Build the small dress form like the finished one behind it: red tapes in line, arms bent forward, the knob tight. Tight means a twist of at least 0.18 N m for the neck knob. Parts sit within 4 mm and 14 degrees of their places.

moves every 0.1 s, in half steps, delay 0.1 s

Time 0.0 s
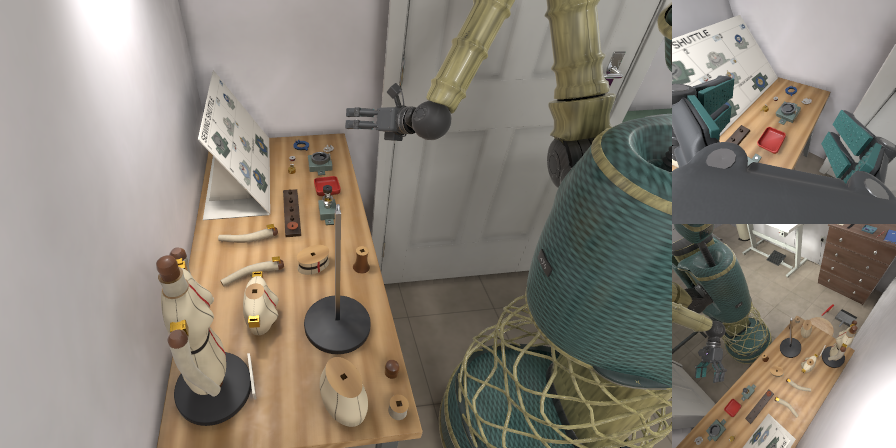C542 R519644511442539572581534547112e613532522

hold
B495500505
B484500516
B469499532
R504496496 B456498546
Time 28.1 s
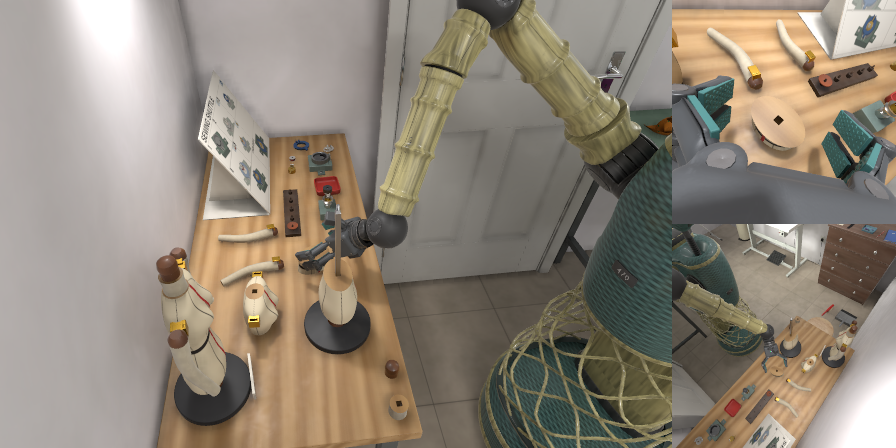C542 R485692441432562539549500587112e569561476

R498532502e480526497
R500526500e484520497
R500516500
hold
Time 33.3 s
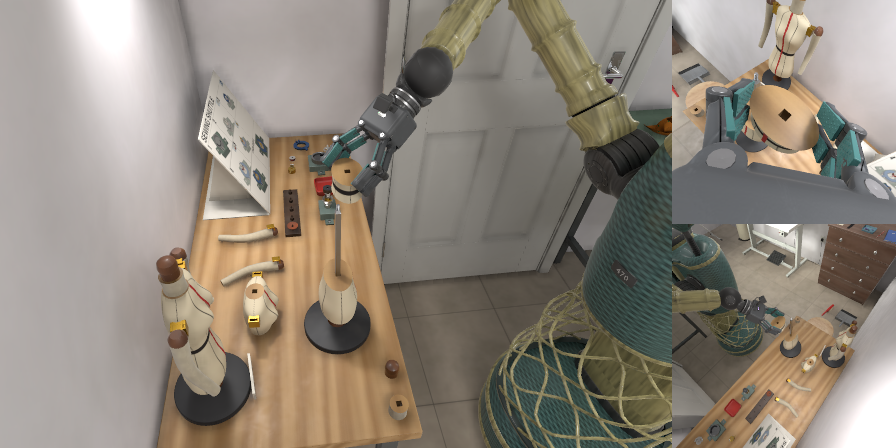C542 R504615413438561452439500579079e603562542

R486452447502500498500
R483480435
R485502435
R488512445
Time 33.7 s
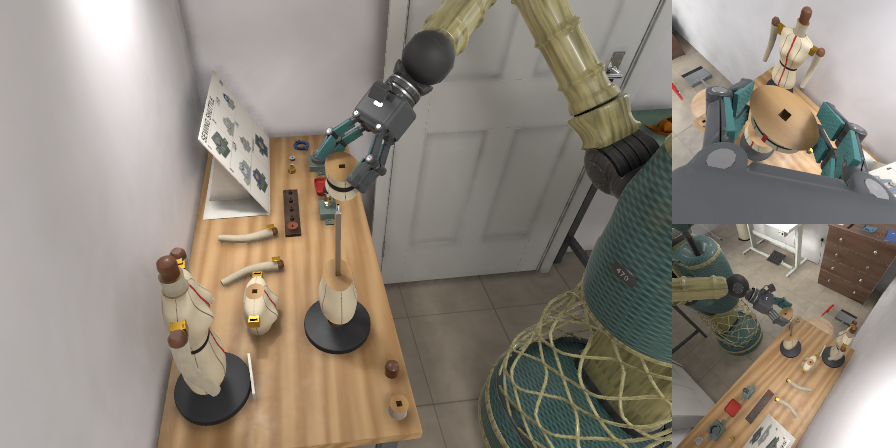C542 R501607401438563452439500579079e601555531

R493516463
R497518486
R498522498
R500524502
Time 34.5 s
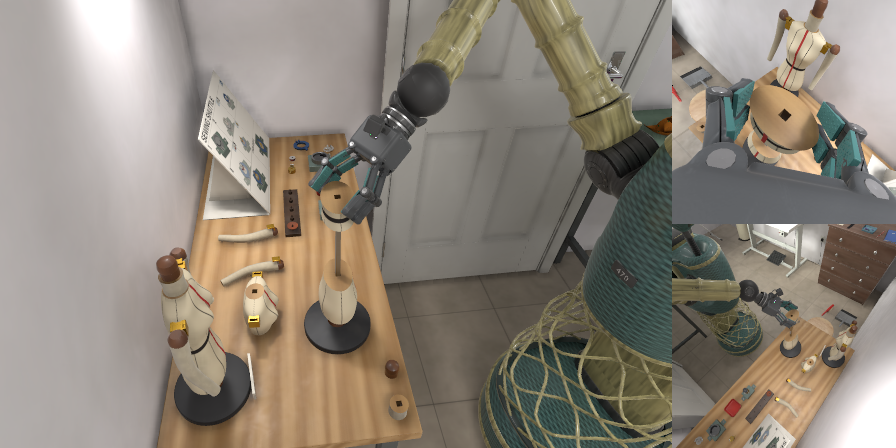C542 R500618395438562452439500579079e597552522

R500582498
R500588498
R500588498
R500588498
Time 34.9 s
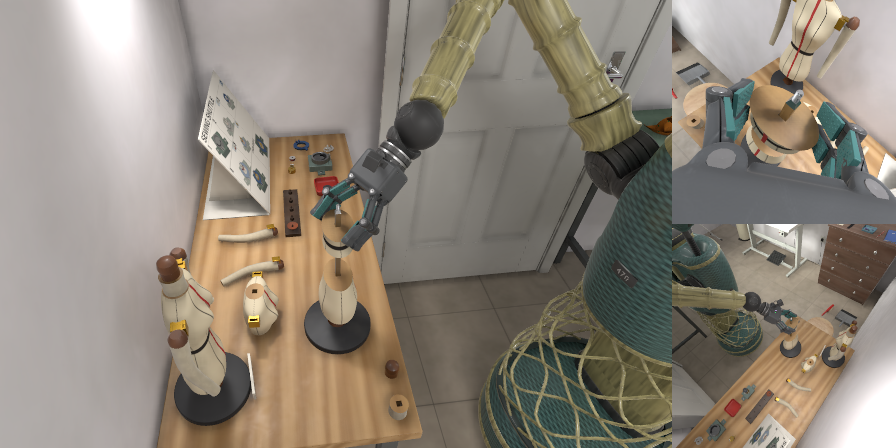C542 R499638395438562452439500579079e591554517

R500582498
R500576498
R500560498
R500542498
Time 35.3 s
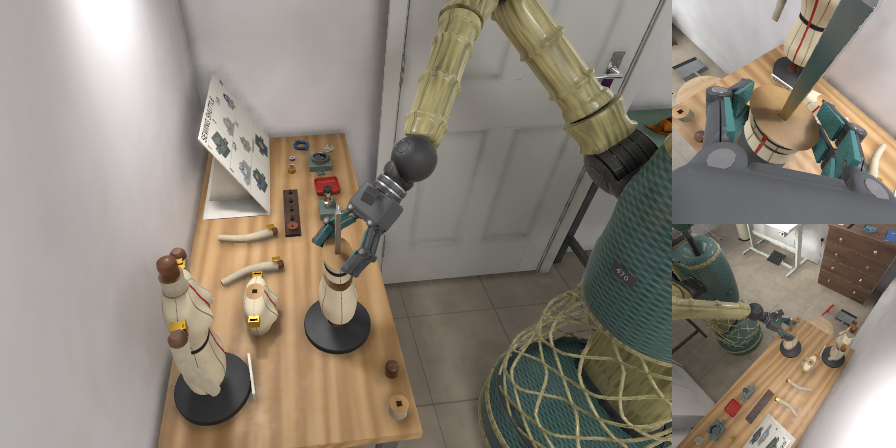C542 R499653395438562452439500579079e584561518

R500522498
R500508498
hold
hold
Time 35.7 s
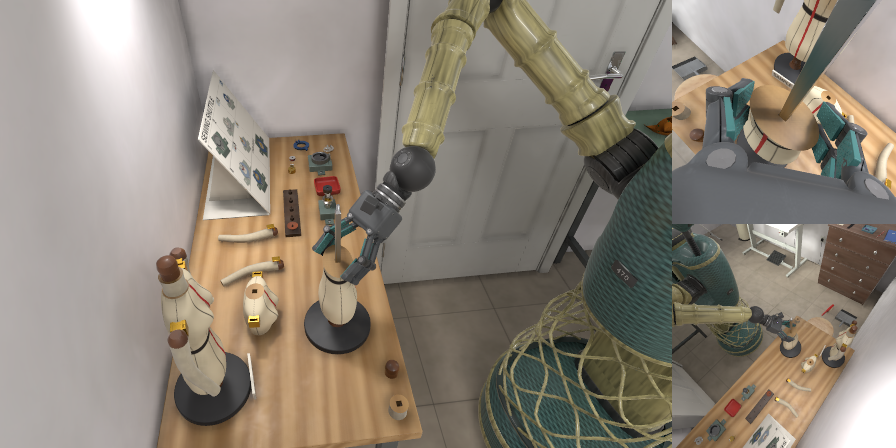C542 R499657395438562452439500579079e580566520

R500500498500500500500
hold
hold
hold
R500500498
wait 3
R500500498500500500525
R500502498
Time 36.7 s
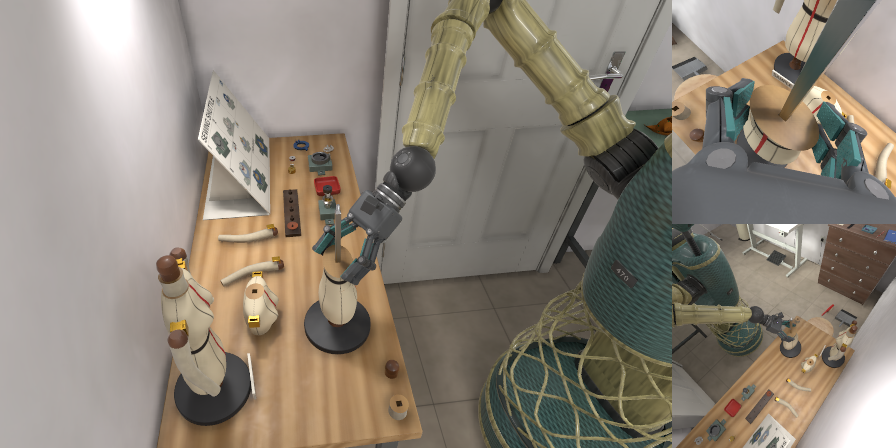C542 R500657395438562452439501579079e580566520

R500502498502500500500
hold
hold
R500498500
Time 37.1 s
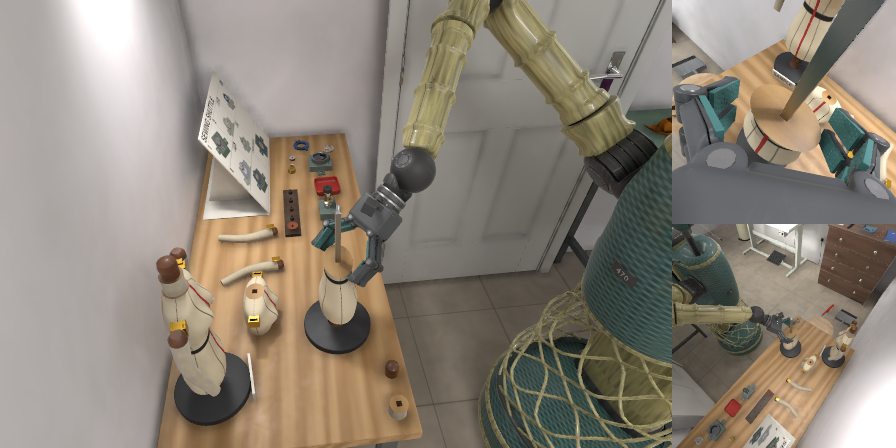C542 R500657394438562452439500579104e580566519

R500498500
hold
hold
hold
R517480517498498502500
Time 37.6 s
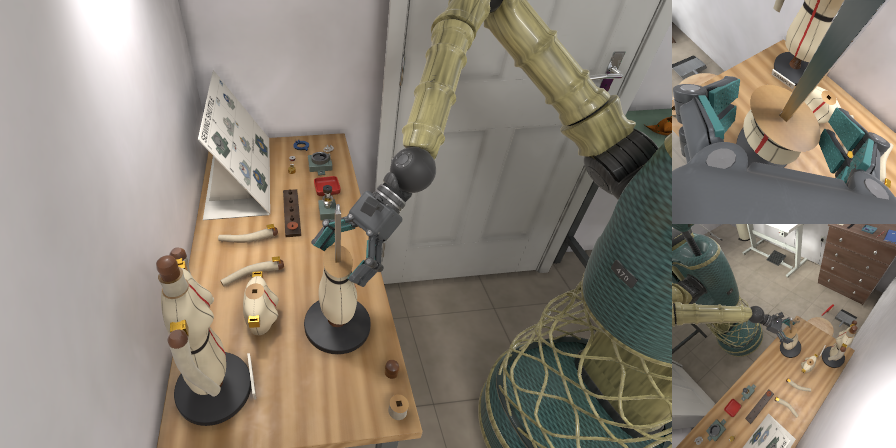C542 R500657395438562452439500579104e580565519

R533464537496494504500
R530458550489484507500
R512468553485476509500
R486480553488468505500
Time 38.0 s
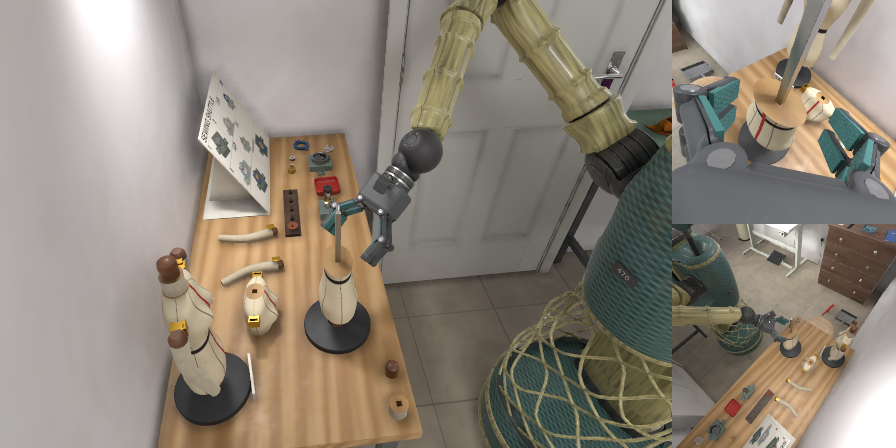C542 R505650403440557444433501574104e587566530

R470482548492466503500
R466482531498472502500
R466488520504480500500e528404396
R465490517508484499500e515428403
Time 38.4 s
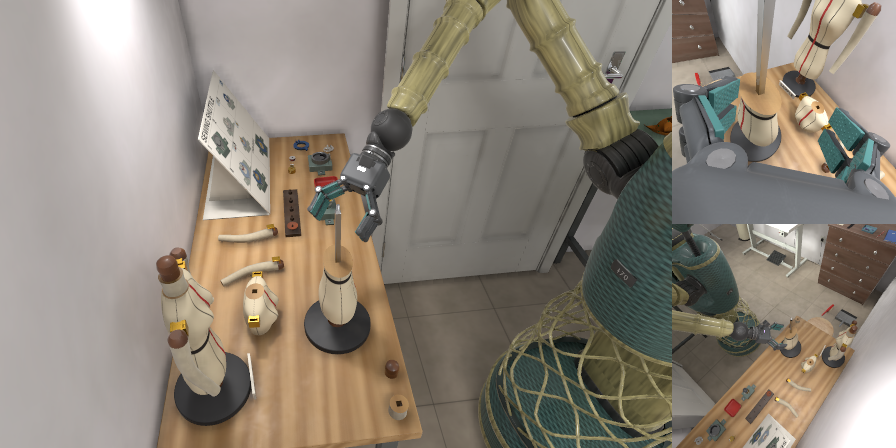C542 R498646412452552429418503557104e596558530

R462494523508484499500
R448500520514480497500
R435502511520476496500
R428508499526476498500e458484368
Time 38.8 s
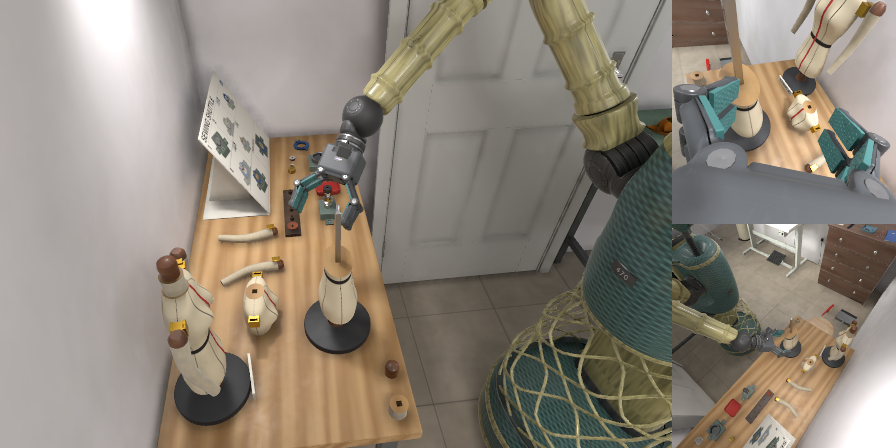C542 R488645416463559428411500545104e597545509

R427516490530478500503e449504378
R425526484530480502500e445516380
R428534472530480502500e443528381
R435550463528476500500e435544383
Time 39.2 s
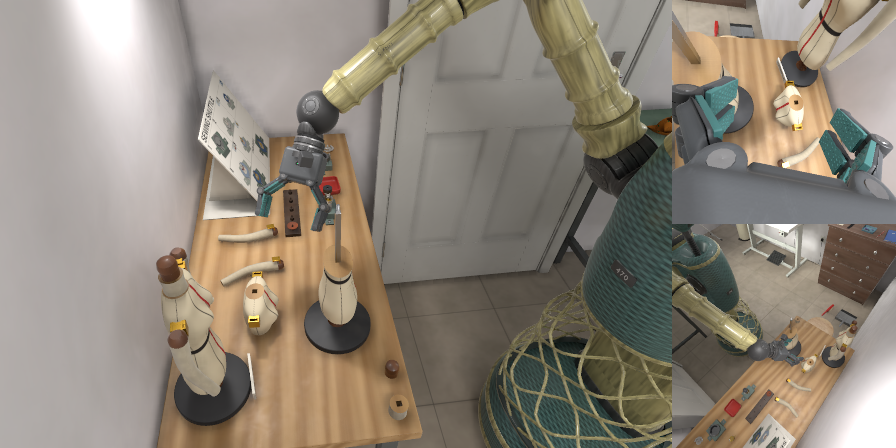C542 R472649414475573436404493529107e587545482

R441564463522472496500e428562386
R447578464515470491500e423580398
R457582463509472489500e424590416
R470572468505476490500
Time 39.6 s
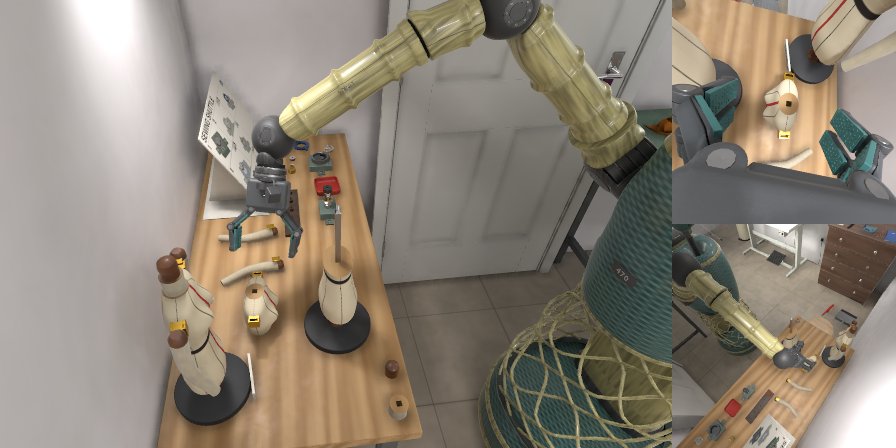C542 R460664405492583444400495506107e572558458

R482554479503480492500
R493528491500490494500
R498508496
R500498498500500502500
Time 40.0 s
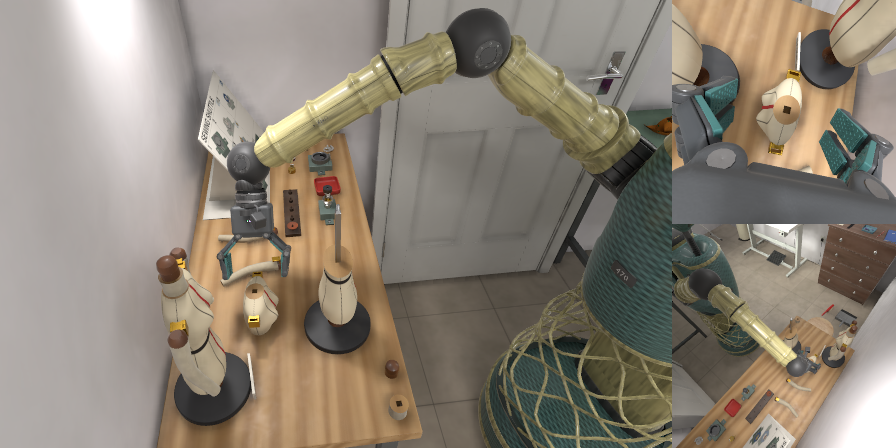C542 R457674402504584446400501494107e561572450

hold
hold
hold
hold
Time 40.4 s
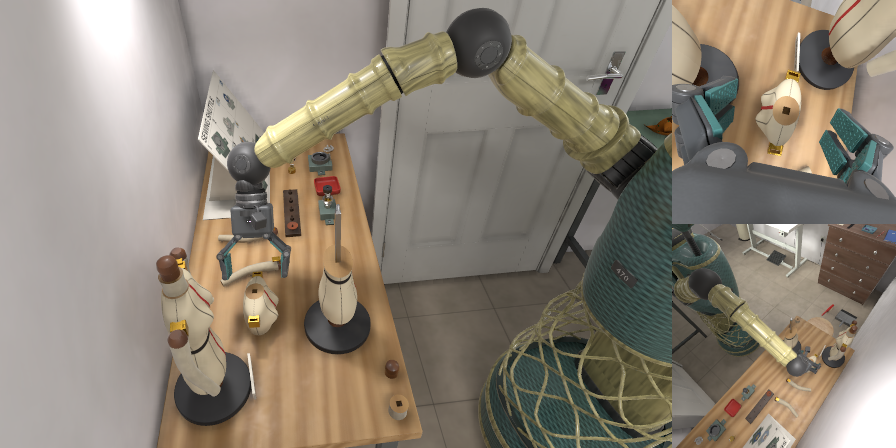C542 R457674401503584445400500494107e561572450

hold
R500496500
hold
hold
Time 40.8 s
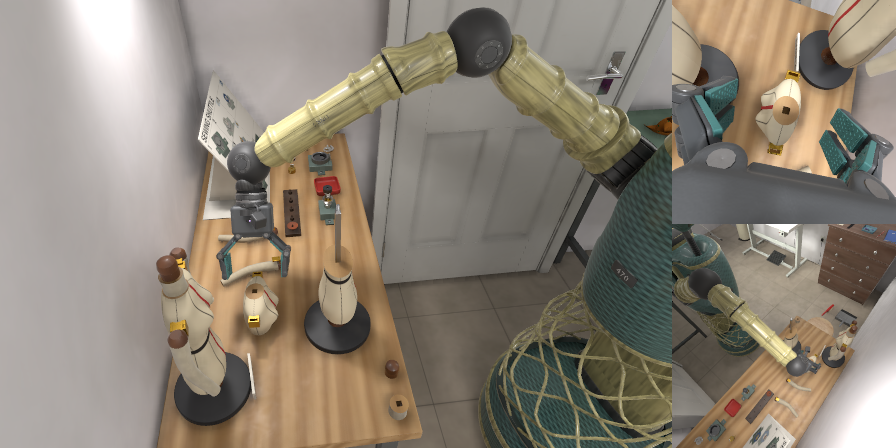C542 R457673401503584445400500494107e561572450

hold
R501532492
R499562486500498500500
R499580484
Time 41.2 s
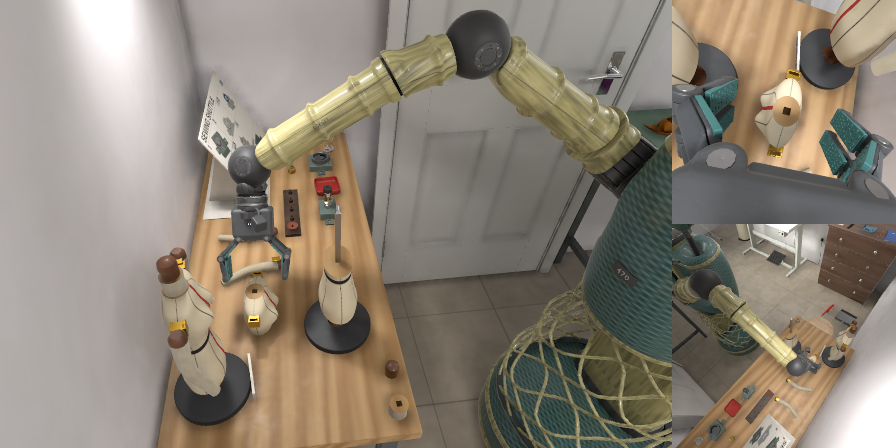C542 R457677400503584446400500494107e560573450

R499578488500498500500
R501564492
R500546496
R502524500
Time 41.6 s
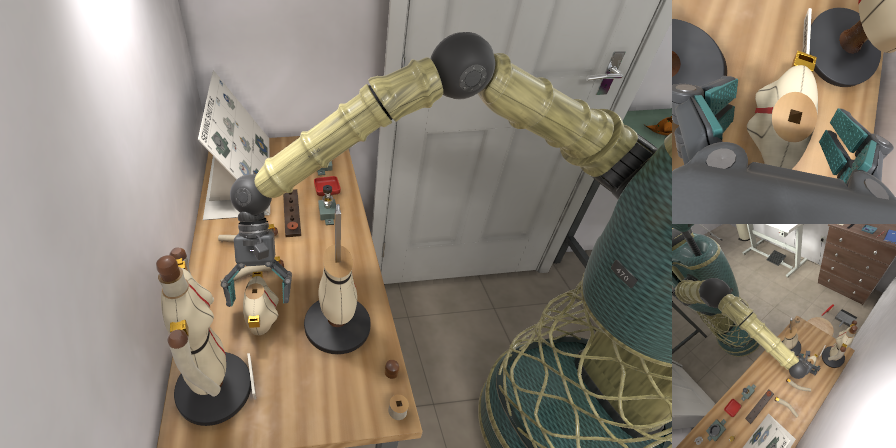C542 R456693398504584445400500493107e555582448

R502506500
hold
R500498498500500500460
R500500500500500500460
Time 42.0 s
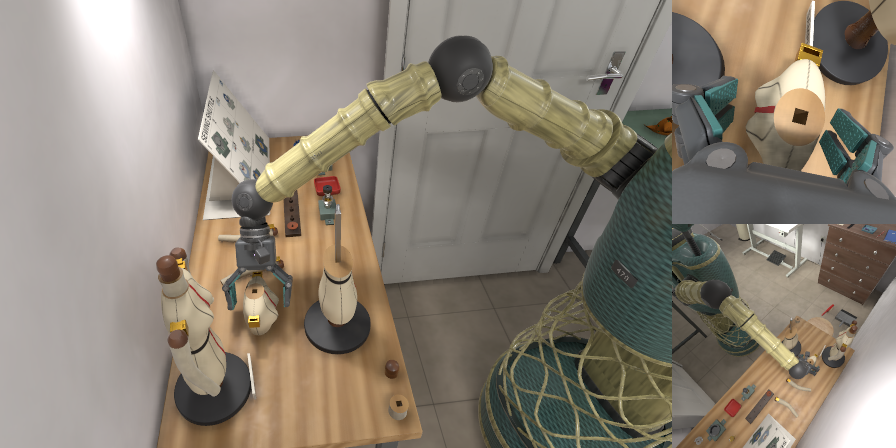C542 R456694398504584445400500493107e554583448

R500500500500500500460
R502498500500500500471
hold
hold
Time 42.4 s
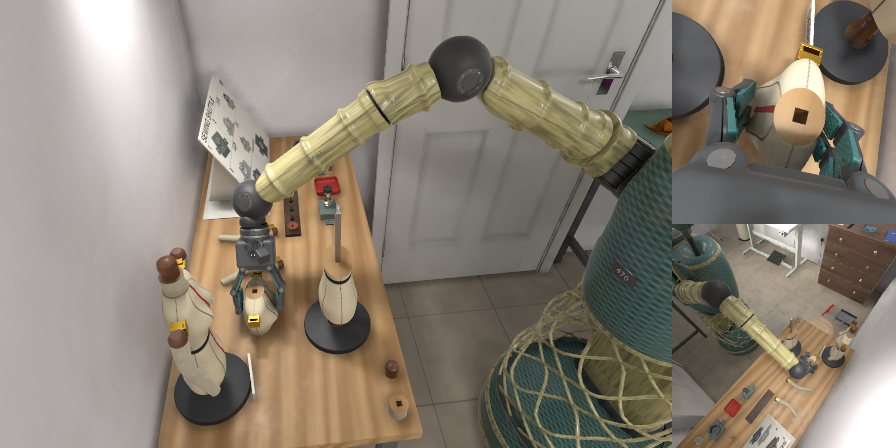C542 R456695398504584445400500493075e554583448

R500498500
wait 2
R502468502e510484507
R506436506e521464510
R515408517502498500500e531446512
R522400526
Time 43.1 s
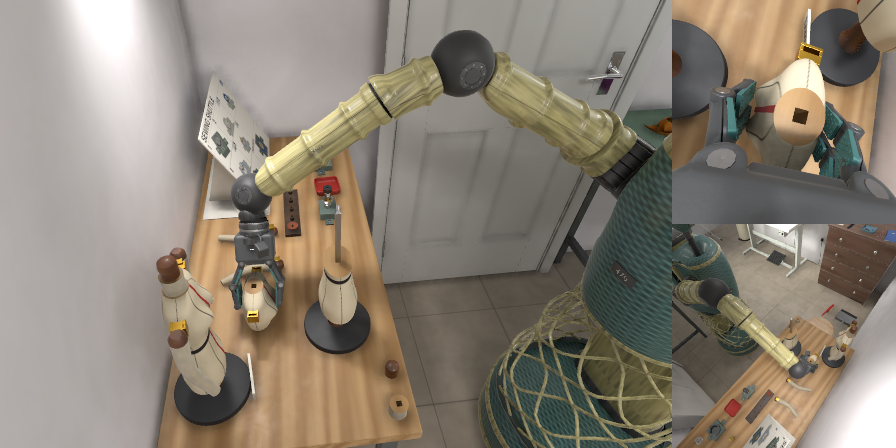C542 R457688399504584445400500493075e557579449

R528400530e544436499
R528400530e549438486
R530398524500498500500
R530396522
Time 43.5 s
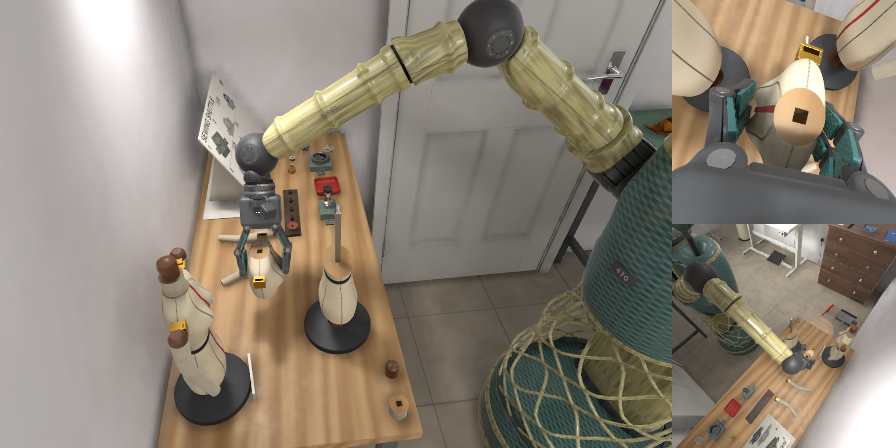C542 R462667405504584446400500492075e566566449

R530398522502498498500
R531398516
R531396510500498500500
R534394507500498500500
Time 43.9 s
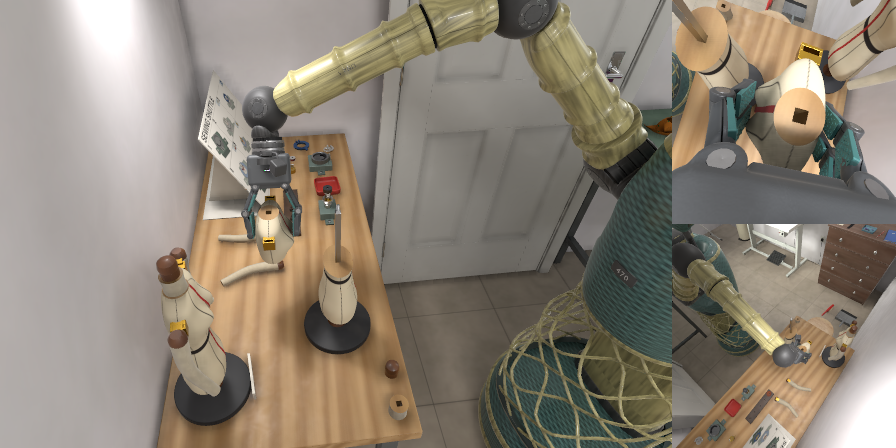C542 R468646409505584447400500491075e577554450

R534396505e547458510
R534398499500498498500
R536398495
R539404491498498500500
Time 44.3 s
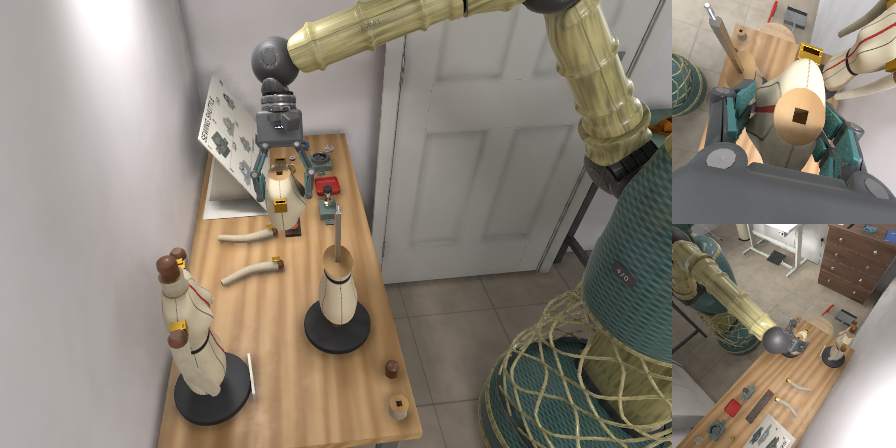C542 R475623410505585447400500490075e588544452

R541428487498496500500
R537458487
R521482492498496498500
hold
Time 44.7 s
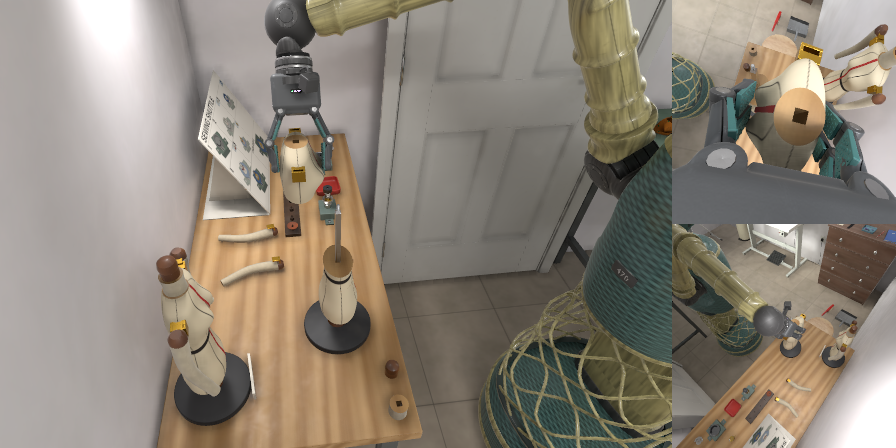C542 R484608408506584446401500488075e597537451

R500500500500500500500
hold
hold
hold
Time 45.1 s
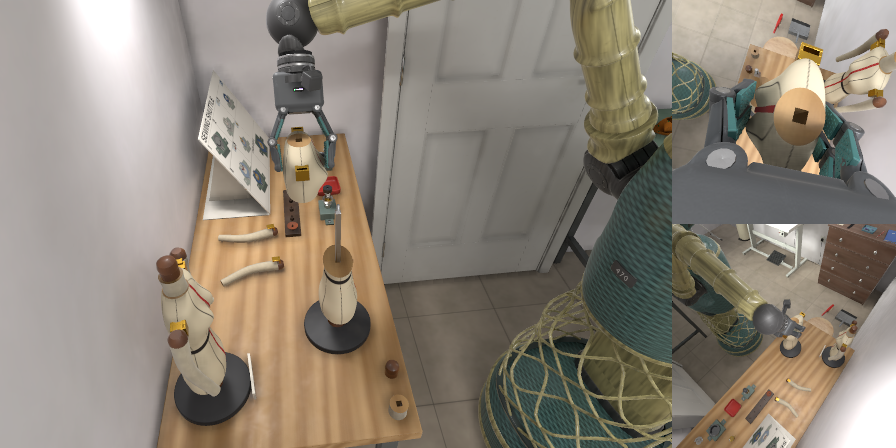C542 R485608408507584446401500487075e598537451

hold
R498500500
R500500500
hold
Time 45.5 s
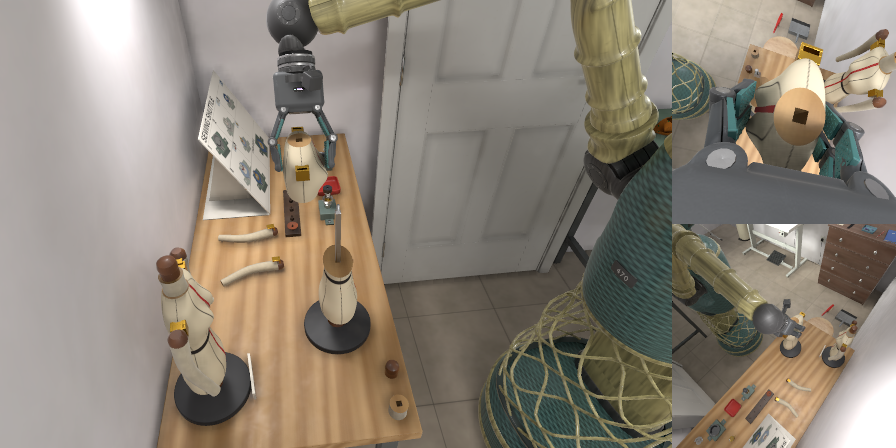C542 R485608408507584446401500487075e598537451

hold
hold
R507486492
R519464481
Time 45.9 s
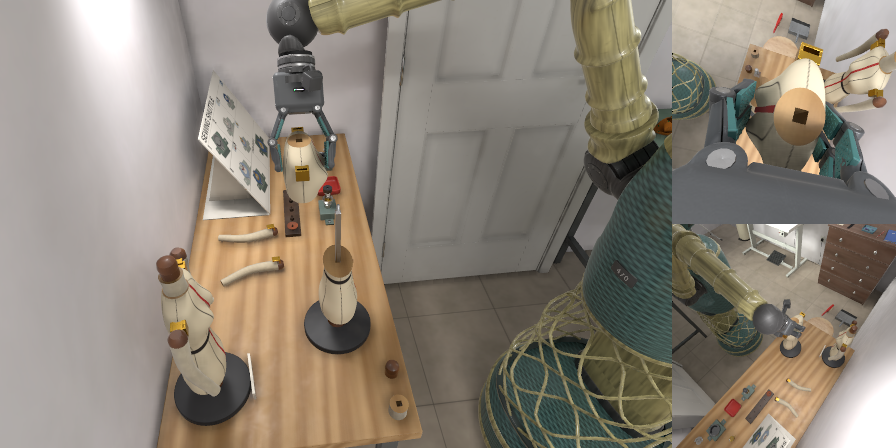C542 R485608408507584446401500487075e598537451

R539460467
R553474456
R558494450498498500500
R556504452
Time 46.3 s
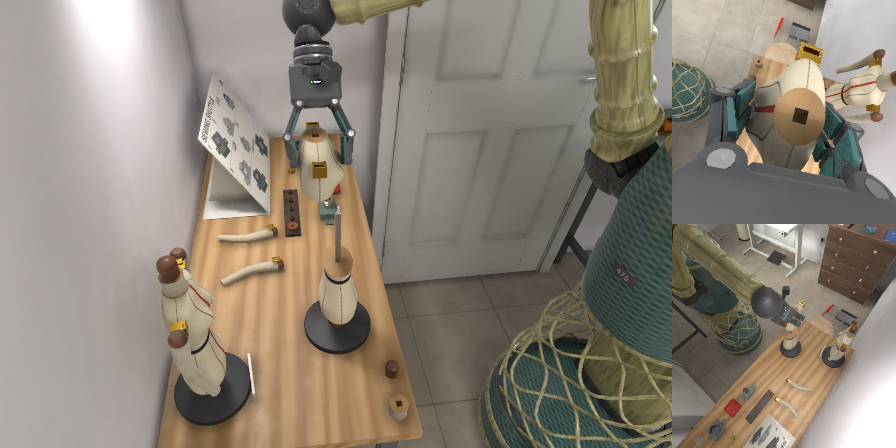C542 R495602399507584446401500487075e608532447

R543510463
R526514480500500500500
R509522493
R500526500
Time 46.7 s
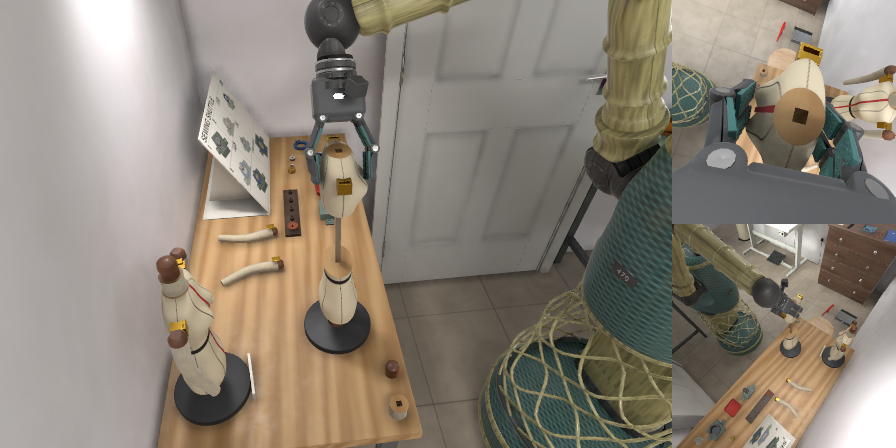C542 R501605394507584446401500487075e612530444

R500528500
R500530500
R500544500
R500564500
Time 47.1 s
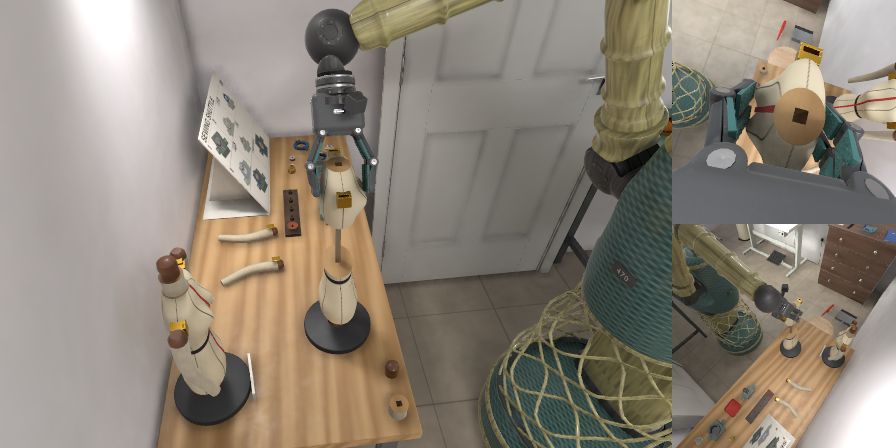C542 R501611394507584446401500487075e611531444

R500582498
R502586498
R502588498
R502582498
